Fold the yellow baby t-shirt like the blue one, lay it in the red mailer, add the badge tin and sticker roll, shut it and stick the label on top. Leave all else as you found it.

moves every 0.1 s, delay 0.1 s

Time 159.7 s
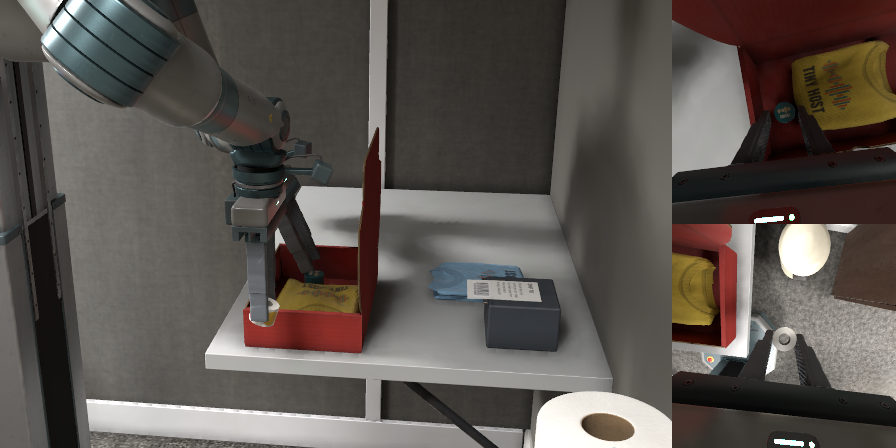C519 R474629525500600500486500401035e446525454 L488646613540591494481503402044e437597697

L498478502502504502500
L498479502502505502500e516495499
L498481502503506502500
R500499503 L499482503503508502500
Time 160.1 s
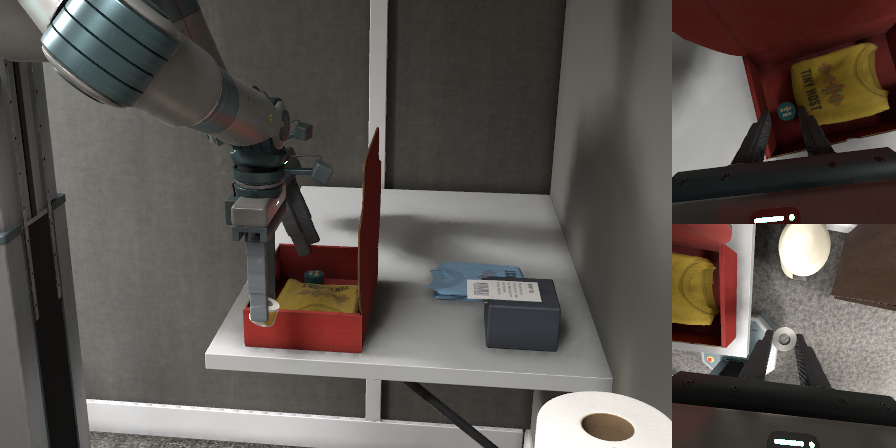C519 R474629525500600500486500401035e446525454 L488638614538592495475504403044e441596697

R502499508500500499500 L499483503503511502500
R504499513500500498500 L500484504503513503500
R506499518 L501484506503515503500
R507499520499500497500 L502484508503515503500
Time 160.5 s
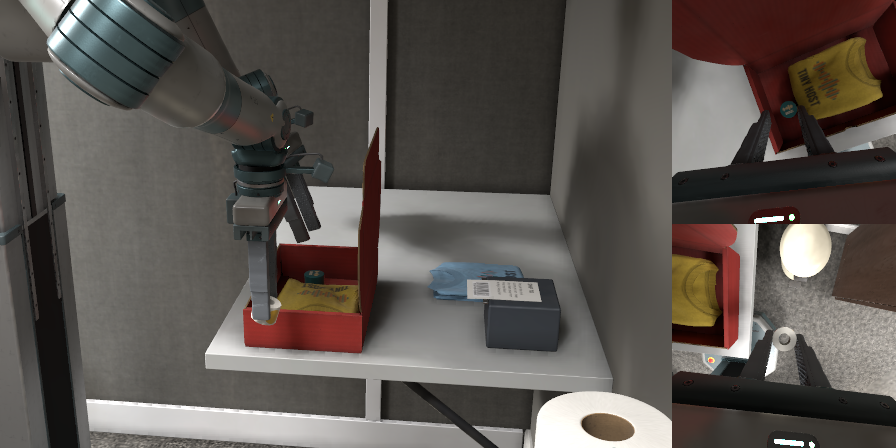C519 R474629527501600500486500401035e447526455 L488632614535593494464507407044e446593698

R508499523499500497500 L502483509503516503500
R508499524499500497500 L502483510504516503500
R510499527500500497500 L504483512504516503500
R511499528500500496500e522508521 L505484513504516503500
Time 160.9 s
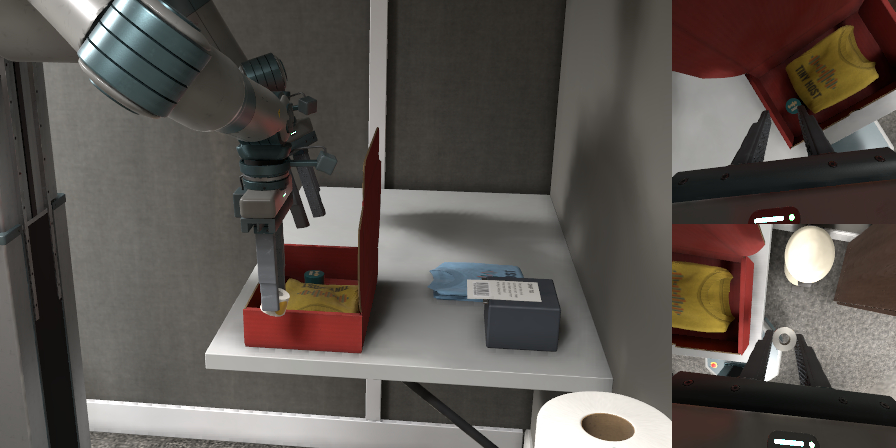C519 R477629534504600499486500401035e453529460 L489626617530595491446509416044e453588702

R511499531500500496500 L506485516504516504500
R511499532500500496500 L507484517503517504500
R511499534499500496500 L508485519503517504500
R511499535499500496500 L508485519503517503500
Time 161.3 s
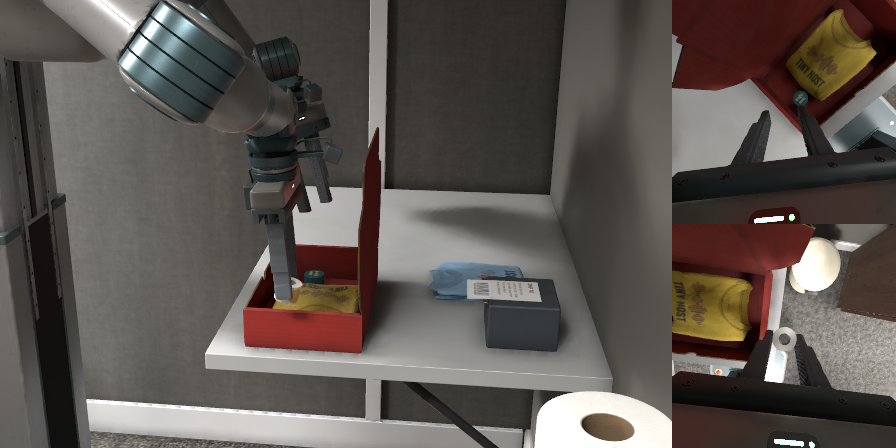C519 R482629546509600499486500401035e463534470 L491620623523597490428510431044e461579710

R512499536499500495500 L509486521504516503500
R513499537500500495500e523511532 L510487522504516503500
R513500537500500495500e523510534 L511488523504516503500
R513500538500500495500e522510535 L512488524503516503500
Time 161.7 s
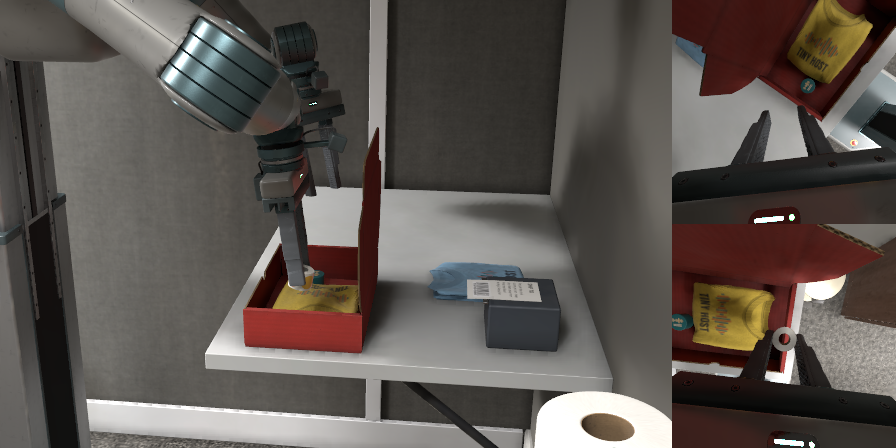C519 R486629557513599498486500401035e469538478 L494616629518598490417510446044e465573716

R512500538500500496500e521510538 L512489526503516503500
R512500539500500496500 L513490526503515503500
R512501539500500496500 L513491526504515503500
R512502538500500496500 L514491526504514503500
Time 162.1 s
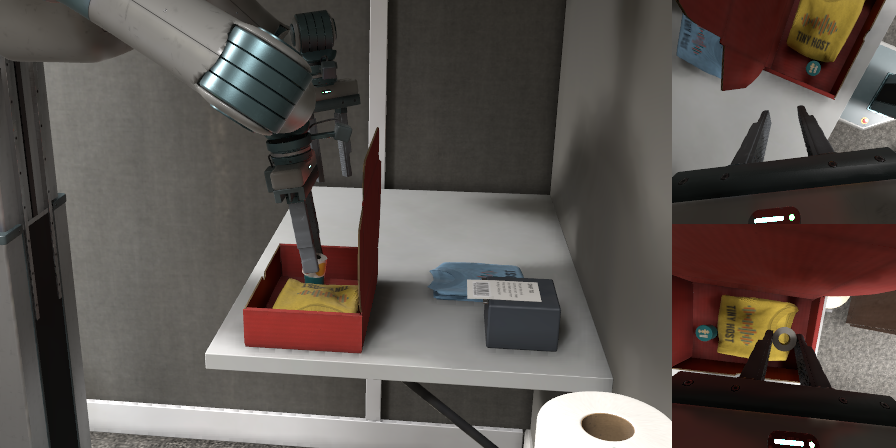C519 R491629571518598497486500401035e477541491 L499613638513599491407509463044e468564724

R512503538500500496500 L514492526503514503500
R511503537500500496500e514508539 L514493526503514503500
R510504536500500496500 L513494525503513502500
R510504535 L513495525503513502500
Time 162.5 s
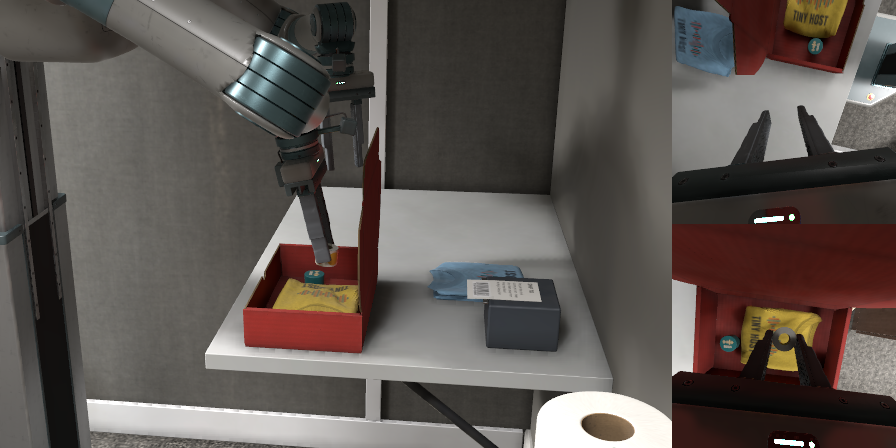C519 R496631584523597497486500401035e482545504 L504610648508599493402506481044e469556730

R509504533500500497500 L513495525503512502500
R509504531500500497500 L514496524503511502500
R508504529500500496500 L513496523503511502500
R508504528e505504531 L513497521502510502500
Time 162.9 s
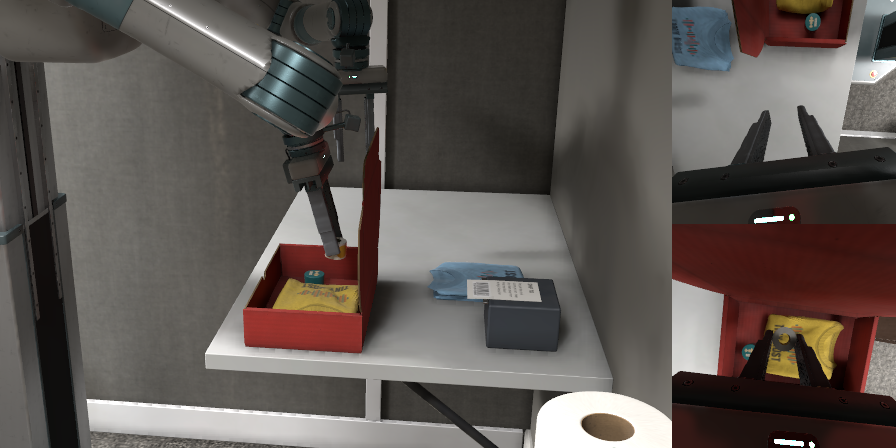C519 R500633598527596496486500401035e485549519 L510609658504600496400504497044e469549736

R507503526500499497500 L512497520502510501500
R506503524 L511498520502509501500
R505503521500500498500 L510498518502508501500
R504502517500500498500 L508498515502506501500
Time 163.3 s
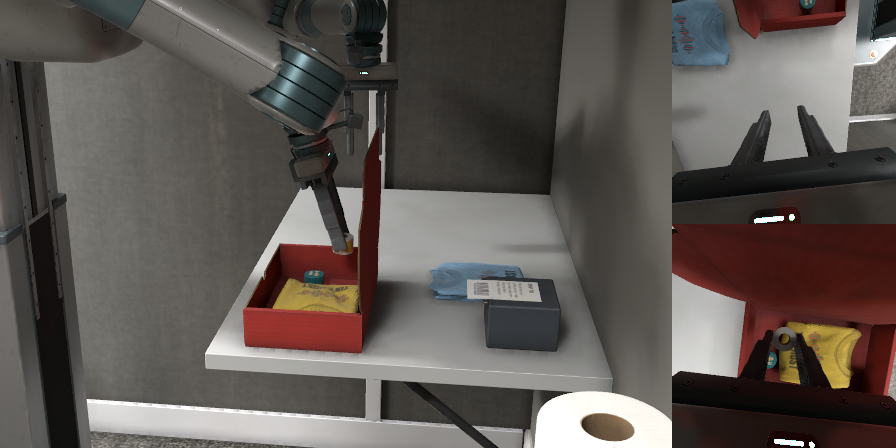C519 R503634606529596496486500401035e486550527 L514608664501600498400502508044e469546738

R503501510 L505499509501504501500
R501500504
hold
hold
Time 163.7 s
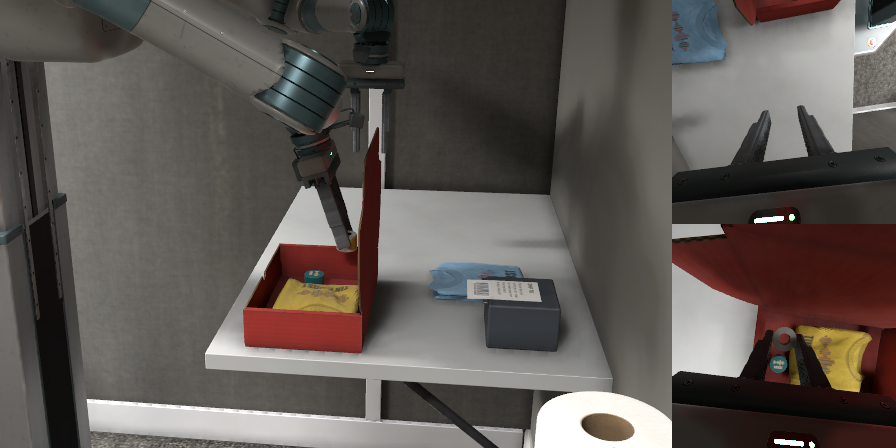C519 R504635611531595496486500401035e486551531 L517608669500600499401500514044e469544739

hold
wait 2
L498498498
hold
hold
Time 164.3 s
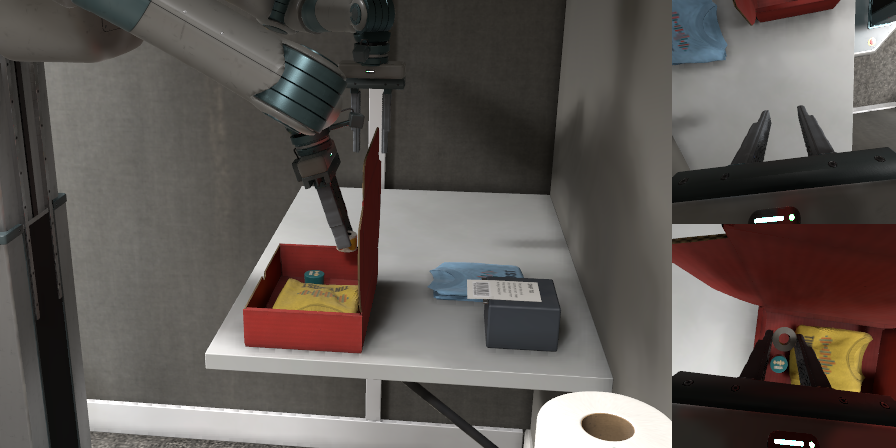C519 R504635611531595496486500401035e486551531 L517608668500600499401500514044e469544739

hold
R499504499
R499509499
R498516499
R499519499e496508504
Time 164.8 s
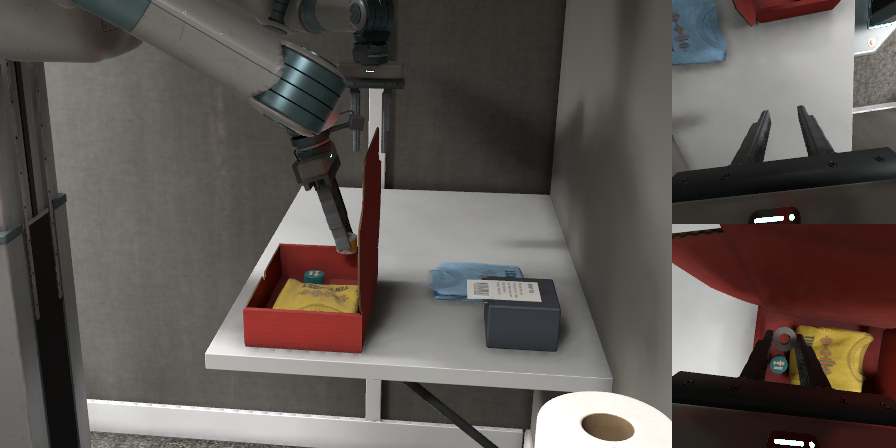C519 R504637611531595496486500401035e485553532 L517608668500600499401500514044e469544739

R498522499
R499523499
R498523498
R499521498
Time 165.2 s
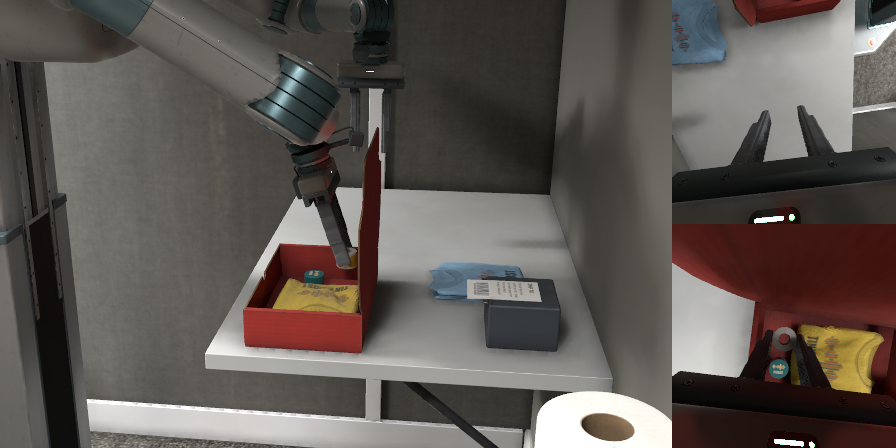C519 R504644611531595496486500401035e484555532 L517608668500600499401500514044e469544739

R498519498
R499515499
R499509499
R499504499
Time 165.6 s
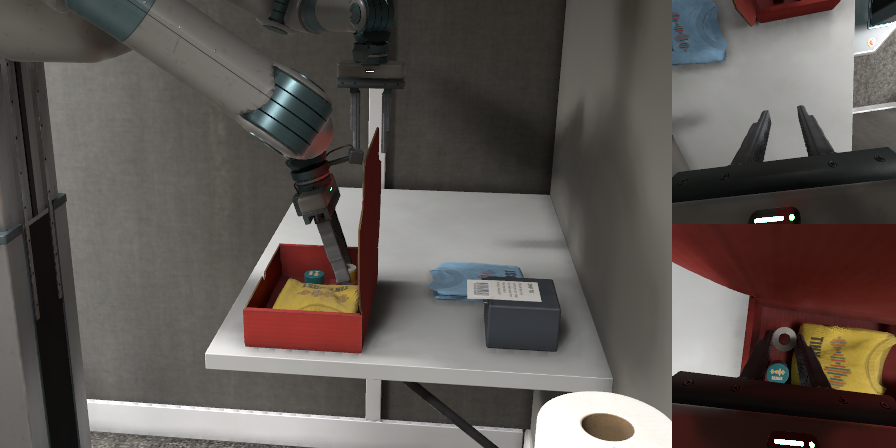C519 R504651611531595496486500401035e481559533 L517608668500600499401500514044e469544739

hold
hold
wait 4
R499501500e501498503
R499503500e501499504
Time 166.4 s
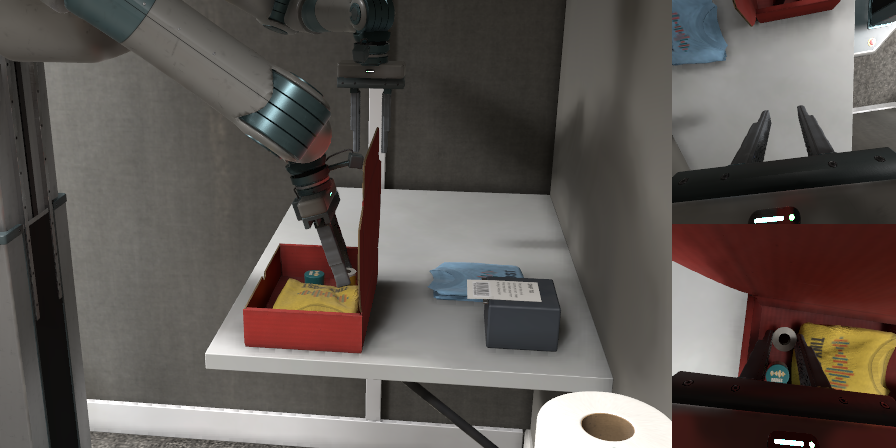C519 R504653611531595496486500401035e481560533 L517608668500600499401500514044e469544739

R499505500
R499505499
R499504499
R499499499
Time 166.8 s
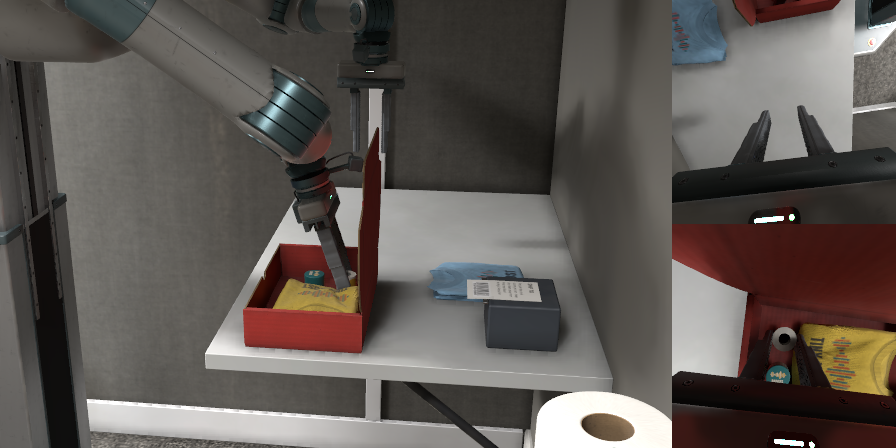C519 R504654611531595496486500401035e481560534 L517608668500600499401500514044e469544739

hold
hold
hold
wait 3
Le503495501
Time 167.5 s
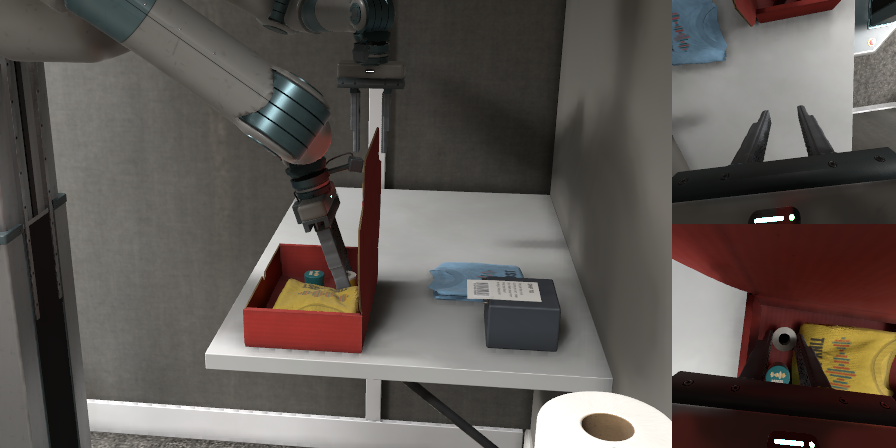C519 R504654611531595496486500401035e481560534 L517608668500600499401500514044e469544739

Le506486503
Le509478504
Le510474505
Le511473504
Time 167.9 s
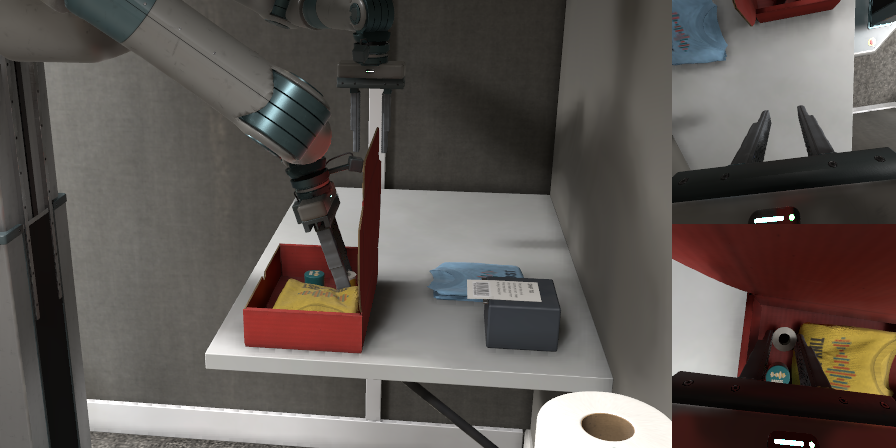C519 R504654611531595496486500401035e481560534 L517608668500600500401500514044e471540740

Le510474504
Le510475502
Le510475501
Le510476500
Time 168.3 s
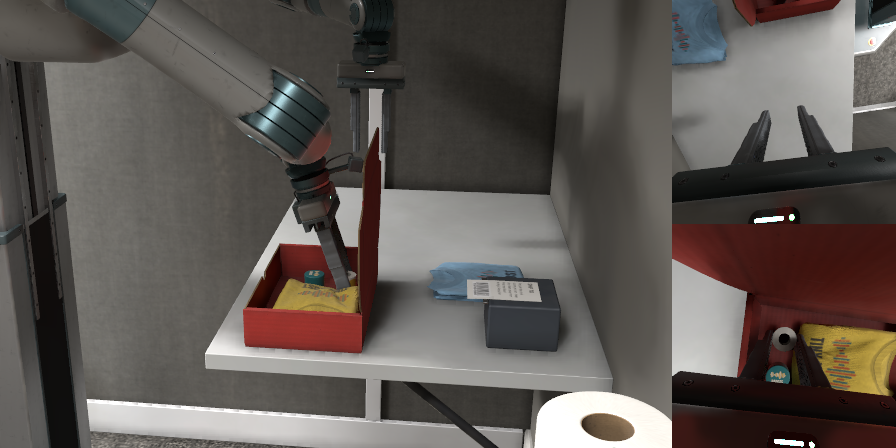C519 R504654611531595496486500401035e481560534 L517608668500600500401500515044e475528742

Le510477499
Le510476499
Le510476498
Le509480497
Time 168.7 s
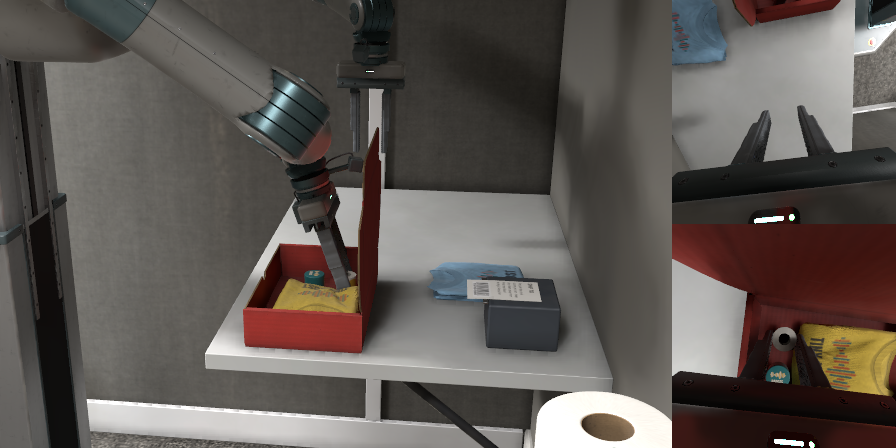C519 R504654611531595496486500401035e481560534 L517608668500600500401500514044e477522742

hold
hold
hold
hold
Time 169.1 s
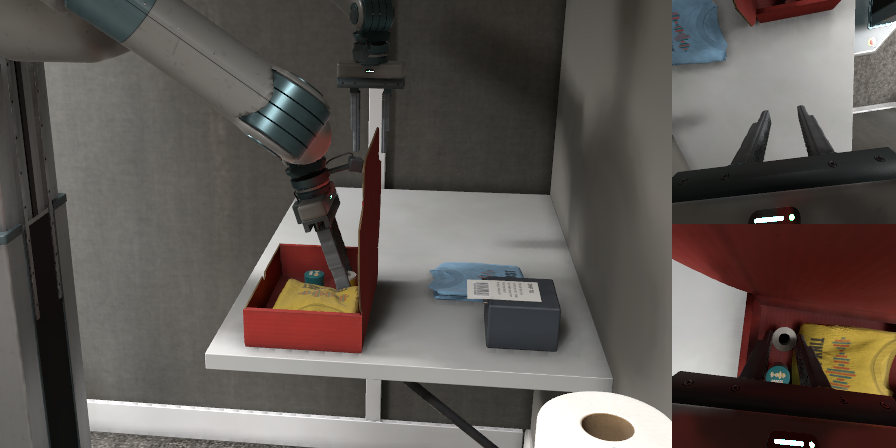C519 R504654611531595496486500401035e481560534 L517608668500600500401500514044e479517741

hold
R499499499500500500509
hold
hold
hold
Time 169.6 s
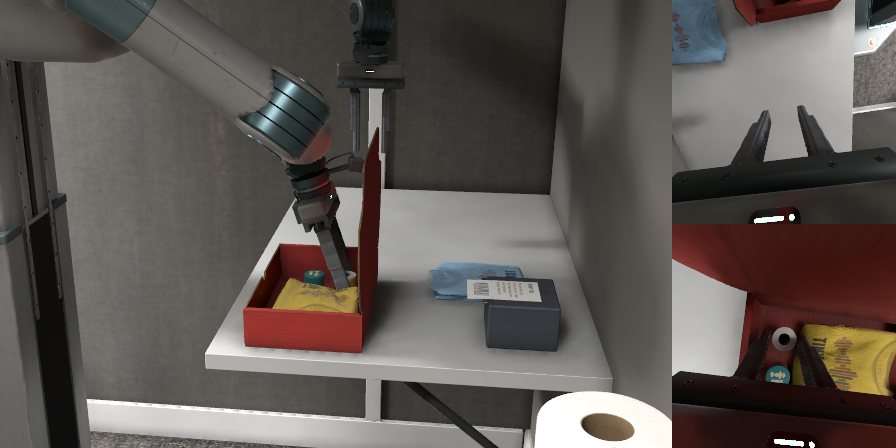C519 R504654611531595496486500401044e481560534 L517608668500600500401500515044e479517741

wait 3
R498495499
R497490499499499500500
R496485499499498500500
R495483500499497501500
R494481500499497501500
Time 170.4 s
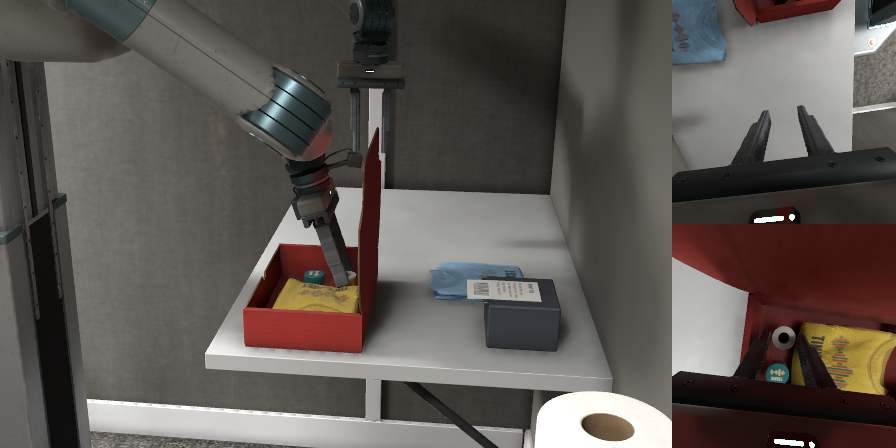C519 R503652611531595495487499401044e482559534 L517608668500600500401500515044e479517741

R494479500499496501500
R494478500499496501500e508486498
R495477499499496501500e509485498
R495477499499496501500e509485499
